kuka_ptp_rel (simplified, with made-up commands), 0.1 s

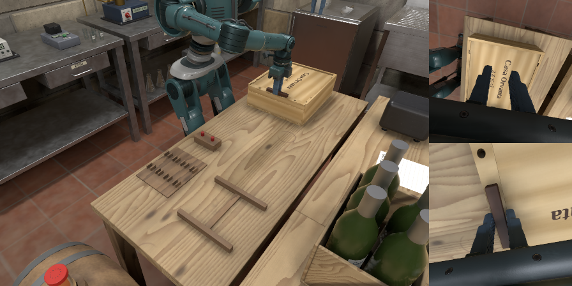R joints 89 10 -107 97 -93 73 85, 392 22 921, -1 1 -100, -3 100 1, 19. L joints 106 76 -80 114 -75 112 131, 359 359 1167, -1 0 -100, 100 -1 -1, 26. Torso joints 453. Base. Camera 891 -1002 1537, -49 60 -63, 77 64 0

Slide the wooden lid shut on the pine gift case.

R: GRIP(31.6)
